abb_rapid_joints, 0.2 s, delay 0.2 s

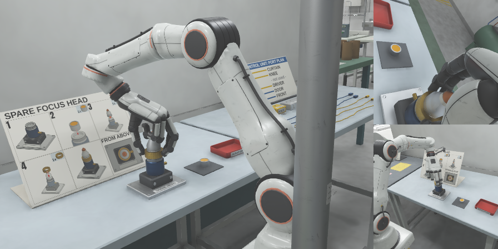R joints -3 27 80 -68 128 96, 572 -67 125, 0 1 -100, -74 -67 0, 50, tips 21 31 176, 34 103 178, 9 102 178, -14 57 86, -30 57 78. Torso joints 433. Base. Camera -292 634 543, 68 -67 -30, -71 -70 -5
MoveAbsJ [-3.5,26.8,80.3,-68.3,128.5,96.3], vmax, fine, tool0;
g_MoveTo 49.6;
Set_thumb [21.5,31.4,176.0];
Set_index [33.6,102.5,178.0];
Set_middle [8.6,102.1,177.8];
Set_ring [-13.7,57.1,86.3];
Set_little [-30.0,57.2,77.6];
Set_torso [432.6];
Set_base [0.0,0.0,0.0];

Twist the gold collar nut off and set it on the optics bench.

MoveAbsJ [-7.9,10.1,103.2,-64.8,90.0,82.8], vmax, fine, tool0;
g_MoveTo 35.0;
Set_thumb [23.5,58.4,170.0];
Set_index [31.6,86.2,174.2];
Set_middle [8.4,86.6,173.0];
Set_ring [-14.6,58.7,80.7];
Set_little [-30.3,58.9,72.6];
